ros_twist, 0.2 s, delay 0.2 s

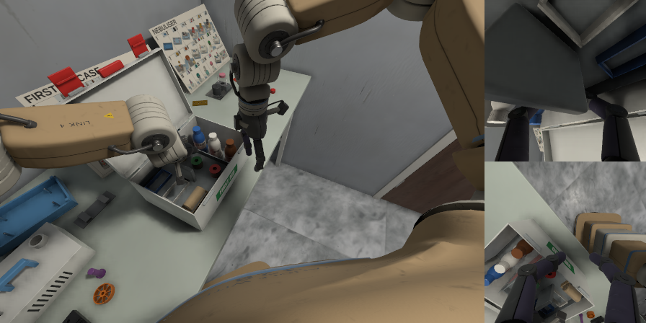R 381 -173 173, 0 1 -100, -100 2 0, 37, tips 0 -7 145, 0 47 147. L 521 6 94, 60 -4 -80, 8 100 1, 34, tips 0 27 146, 0 -24 146. Base. Camera 88 -30 564, 56 -23 -80, -38 -92 0

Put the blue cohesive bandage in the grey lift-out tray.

right_twist: {linear: {x: 0.013, y: -0.025, z: 0.002}, angular: {x: -0.01, y: 0.01, z: -0.17}}
right_gripper: {position: 0.041}
right_thumb: {thumb_x: 0.000, thumb_y: -0.077, thumb_z: 0.002}
right_index: {index_x: 0.000, index_y: -0.022, index_z: 0.000}
left_twist: {linear: {x: -0.001, y: 0.000, z: 0.038}, angular: {x: 0.00, y: 0.00, z: 0.00}}
left_gripper: {position: 0.040}
left_thumb: {thumb_x: 0.000, thumb_y: 0.000, thumb_z: 0.000}
left_index: {index_x: 0.000, index_y: 0.000, index_z: 0.000}
cmd_vel: {linear: {x: 0.000, y: 0.000}, angular: {z: 0.00}}
